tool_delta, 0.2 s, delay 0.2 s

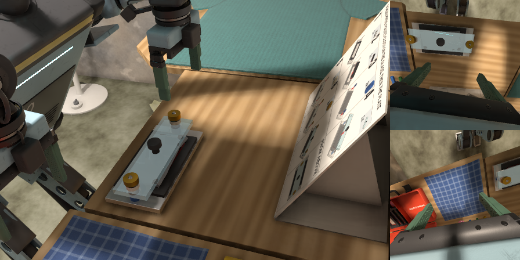R -276 443 448, 0 100 0, 43 0 90, 110. L -68 440 755, 0 100 0, 48 0 88, 110. Camera 635, -6 60 80, 100 9 0

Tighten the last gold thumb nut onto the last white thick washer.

R500500500 L498512494500500493499
